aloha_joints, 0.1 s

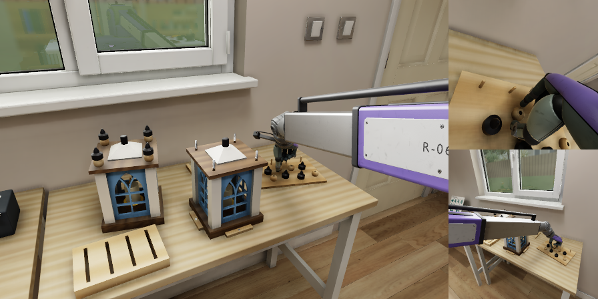R joints 14 71 300 -26 -40 44, 861 -234 30, 0 0 -100, 74 -67 0, 13, tips 15 25 122, 15 69 123, 6 36 87, -8 31 78, -18 32 70. Torso joints 708. Base. Camera 88 312 550, 82 -35 -44, -39 -92 1
[0.236, 1.237, 0.300, -0.450, -0.703, 0.763, 0.14, 0.015, 0.025, 0.122, 0.015, 0.069, 0.123, 0.006, 0.036, 0.087, -0.008, 0.031, 0.078, -0.018, 0.032, 0.070, 0.708, 0.000, 0.000, 0.000]

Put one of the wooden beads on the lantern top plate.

[0.237, 1.230, 0.301, -0.455, -0.696, 0.767, 0.07, 0.015, 0.028, 0.122, 0.016, 0.063, 0.122, 0.006, 0.036, 0.087, -0.009, 0.031, 0.077, -0.018, 0.032, 0.070, 0.708, 0.000, 0.000, 0.000]
